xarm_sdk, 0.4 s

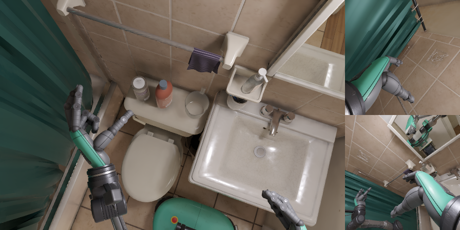R 290 26 1532, 13 99 -10, 98 -14 -14, 96, tips 15 -12 123, 21 106 124, 4 106 125, -13 107 122, -28 104 102. L 408 430 1597, 100 -3 -6, -5 -94 -34, 96, tips 15 12 123, 23 -106 124, 6 -106 125, -10 -40 66, -21 -39 60. Camera 301 235 2189, 22 7 -97, 33 -94 0
right.set_servo_cartesian([290.0, 25.8, 1532.5, -126.2, -80.2, 28.5])
right.set_gripper_position(850)
right.move_thumb(14.9, -12.0, 123.1)
right.move_index(21.1, 105.6, 124.2)
right.move_middle(3.9, 106.3, 125.3)
right.move_ring(-12.5, 106.7, 121.6)
right.move_little(-28.1, 104.4, 102.2)
left.set_servo_cartesian([407.8, 430.1, 1596.7, -100.7, -70.1, -81.8])
left.set_gripper_position(850)
left.move_thumb(15.1, 12.3, 123.0)
left.move_index(23.2, -105.5, 124.3)
left.move_middle(5.9, -106.1, 125.3)
left.move_ring(-9.7, -40.0, 66.2)
left.move_little(-20.8, -38.6, 59.9)

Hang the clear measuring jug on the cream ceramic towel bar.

right.set_servo_cartesian([290.4, 24.9, 1484.3, -126.3, -80.3, 28.6])
left.set_servo_cartesian([408.5, 430.0, 1548.2, -100.3, -70.0, -82.1])
left.move_thumb(15.0, 11.9, 123.1)
left.move_index(22.6, -105.6, 124.3)
left.move_middle(5.4, -106.2, 125.3)
left.move_ring(-9.8, -40.3, 66.0)
left.move_little(-20.5, -38.5, 59.9)
